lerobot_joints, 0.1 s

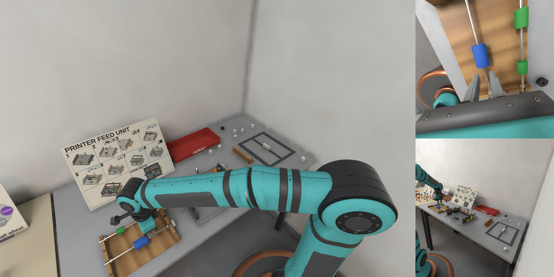R joints -24 -2 115 0 68 131, 560 223 62, 0 -1 -100, 96 -28 0, 22. Camera 143 375 793, 51 -61 -61, -78 -63 -1
{"j1.pos": -24.2, "j2.pos": -2.3, "j3.pos": 114.8, "j4.pos": -0.5, "j5.pos": 67.6, "j6.pos": 130.5, "grip.pos": 20}

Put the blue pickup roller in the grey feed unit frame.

{"j1.pos": -24.2, "j2.pos": -2.1, "j3.pos": 115.0, "j4.pos": -0.1, "j5.pos": 67.2, "j6.pos": 130.4, "grip.pos": 20}
